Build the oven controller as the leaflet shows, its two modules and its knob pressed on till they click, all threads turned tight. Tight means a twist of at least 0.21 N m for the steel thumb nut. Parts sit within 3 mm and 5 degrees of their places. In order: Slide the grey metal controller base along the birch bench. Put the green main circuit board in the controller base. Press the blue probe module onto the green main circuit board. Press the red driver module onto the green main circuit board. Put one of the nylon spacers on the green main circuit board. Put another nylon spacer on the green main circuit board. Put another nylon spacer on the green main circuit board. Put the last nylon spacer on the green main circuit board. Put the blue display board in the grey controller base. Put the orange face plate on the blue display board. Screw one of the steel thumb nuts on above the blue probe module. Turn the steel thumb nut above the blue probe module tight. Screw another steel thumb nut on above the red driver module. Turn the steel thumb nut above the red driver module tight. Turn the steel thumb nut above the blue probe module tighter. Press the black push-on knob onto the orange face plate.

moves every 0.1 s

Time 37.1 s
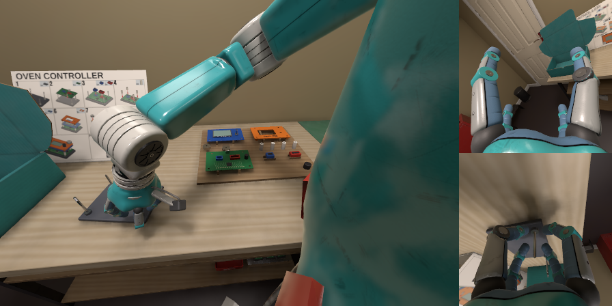C536 R449575302466593511416474453034t500477623i523500623m500524623r476500623e516502344 L387492184439507579577483561126t500573623i573500623m500427623r427500623e461472085 E445536

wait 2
R500498500
R500494500
R500489500
R501483500
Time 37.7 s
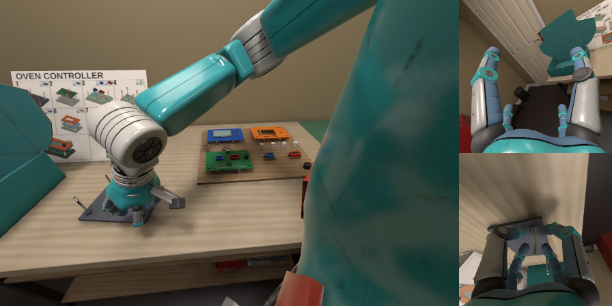C536 R449573302466593511416474453034t500477623i523500623m500524623r476500623e515501345 L387492184439507579577483561126t500573623i573500623m500427623r427500623e461472085 E445536

R501479499e497486505
R500478500
R500480500
R501488499
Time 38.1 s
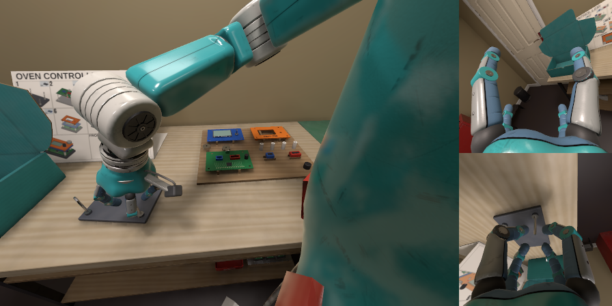C536 R449565302465593511416474453034t500477623i523500623m500524623r476500623e515495347 L387492184439507579577483561126t500573623i573500623m500427623r427500623e461472085 E445536

R501495500
hold
R500499500
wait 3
R500500499
